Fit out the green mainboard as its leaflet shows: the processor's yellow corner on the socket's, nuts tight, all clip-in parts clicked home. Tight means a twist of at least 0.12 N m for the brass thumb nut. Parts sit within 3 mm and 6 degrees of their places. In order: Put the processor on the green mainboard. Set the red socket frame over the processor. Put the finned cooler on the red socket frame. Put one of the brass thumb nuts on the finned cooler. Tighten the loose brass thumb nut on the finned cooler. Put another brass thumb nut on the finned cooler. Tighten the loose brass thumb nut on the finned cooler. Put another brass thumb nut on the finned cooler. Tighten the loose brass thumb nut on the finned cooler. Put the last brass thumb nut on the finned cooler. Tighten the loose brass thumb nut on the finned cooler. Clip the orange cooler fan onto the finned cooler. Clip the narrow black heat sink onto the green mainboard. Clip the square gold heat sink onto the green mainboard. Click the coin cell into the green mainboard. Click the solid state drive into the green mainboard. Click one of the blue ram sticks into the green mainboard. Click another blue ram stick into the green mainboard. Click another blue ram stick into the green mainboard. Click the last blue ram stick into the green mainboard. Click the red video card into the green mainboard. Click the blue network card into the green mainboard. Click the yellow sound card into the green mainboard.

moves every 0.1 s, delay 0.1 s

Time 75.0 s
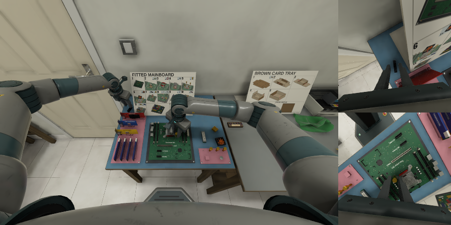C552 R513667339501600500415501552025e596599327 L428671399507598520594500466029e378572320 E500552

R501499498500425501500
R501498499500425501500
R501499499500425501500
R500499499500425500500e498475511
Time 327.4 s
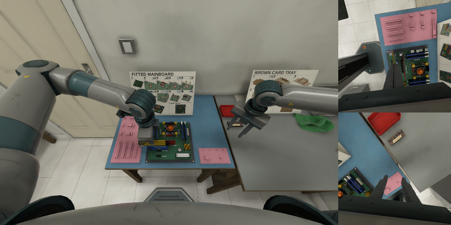C552 R584641329500600500571500429050e656557287 L484641312499600501500499600001e405568337 E500552

L506549493e506536495
L501540497
L499524499
hold
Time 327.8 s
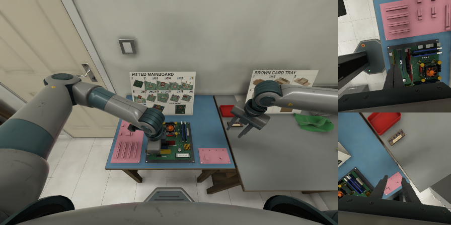C552 R584641329500600500571500429050e656557287 L487655309499600500500500600001e407577336 E500552

hold
hold
hold
hold
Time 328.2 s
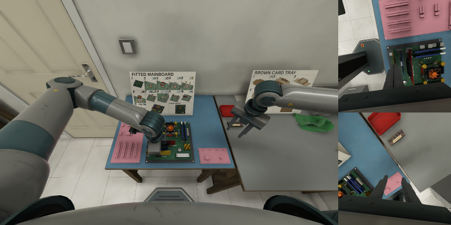C552 R584641329500600500571500429050e656557287 L487658310500600500500500600001e407579335 E500552

hold
L499502499
L499505499
L499508499
L499508499
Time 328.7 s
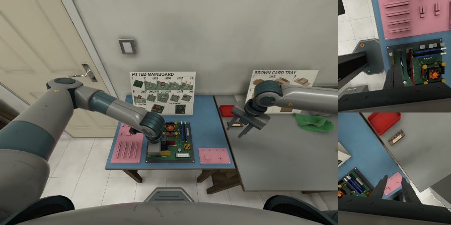C552 R584641329500600500571500429050e656557287 L487660310500600500500500600001e407580335 E500552

L499508499
L499508499
L499509499
L499508499
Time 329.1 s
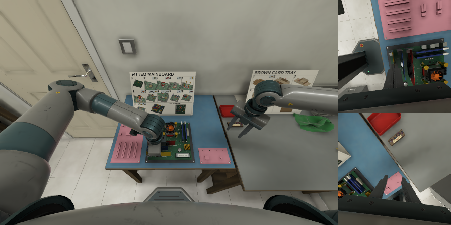C552 R584641329500600500571500429050e656557287 L487662310500600500500500600001e407582334 E500552

L499509499
L499508499
L499505499
L499503499
L499500499
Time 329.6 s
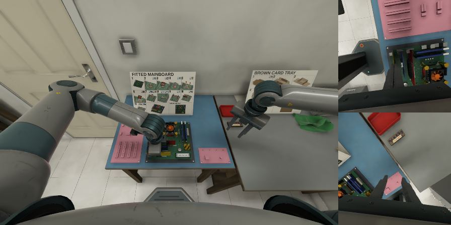C552 R584641329500600500571500429050e656557288 L487662310499600500500500600001e407582335 E500552

L499498499
L499497499
hold
hold
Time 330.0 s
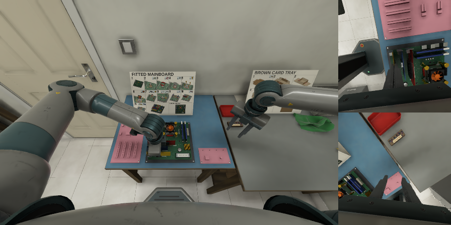C552 R584641329500600500571500429050e656557287 L487662310500600500500500600001e407582334 E500552

L499499499
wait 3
L499499499500500500512
hold
hold
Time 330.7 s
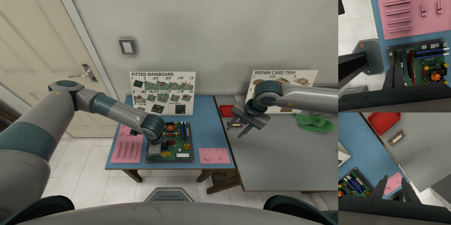C552 R584641329500600500571500429050e656557287 L487662310499600500500500600012e407582334 E500552

hold
L498487499
L494474501500502499500
L480463507500507499500
L464461514500513500500
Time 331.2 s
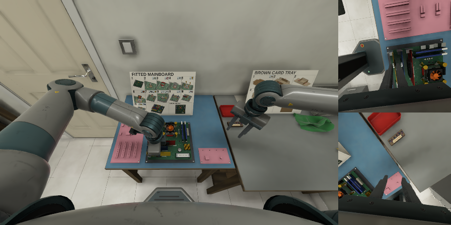C552 R584641329500600500571500429050e656557287 L486659310500600500500500600012e406580335 E500552

L449463520500518500500
L441467523500521500537
L436471525499523500500e431457465
L435474525499524500500
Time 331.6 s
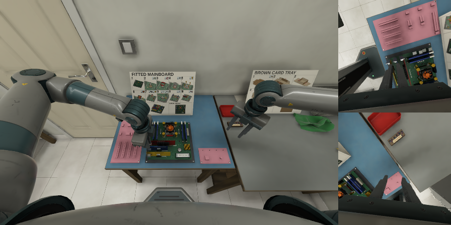C552 R584641329500600500571500429050e656557287 L470645317500600501520499598042e384564327 E500552

L437478525500523500500
L442481523500520500500
L452487519500515501500
L463492515500510501500
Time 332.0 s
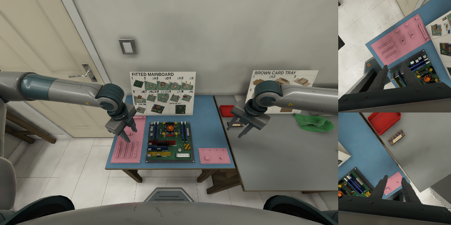C552 R584641329500600500571500429050e656557287 L452639324501600500542500591049e369556316 E500552

L477496508
hold
hold
hold
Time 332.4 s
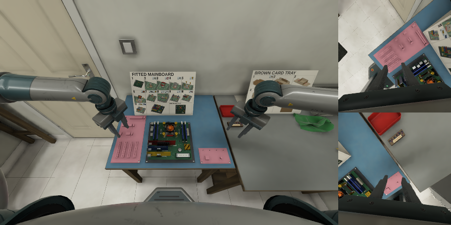C552 R584641329500600500571500429050e657557287 L443637328500600500550500587049e362554309 E500552

hold
hold
hold
hold
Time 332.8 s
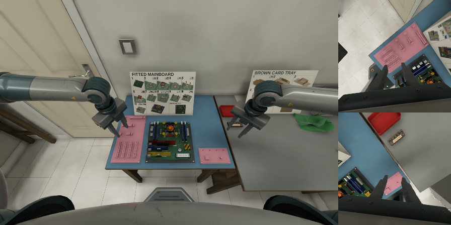C552 R584641329500600500571500429050e656557287 L443637328500600500550500587049e362554309 E500552

hold
hold
hold
hold
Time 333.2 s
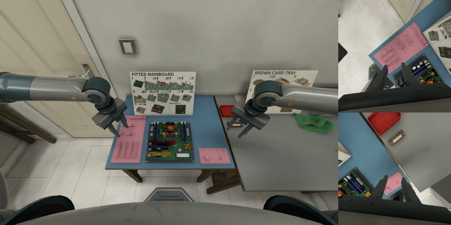C552 R584641329500600500571500429050e656557287 L443637328500600500550500587049e362554309 E500552

done
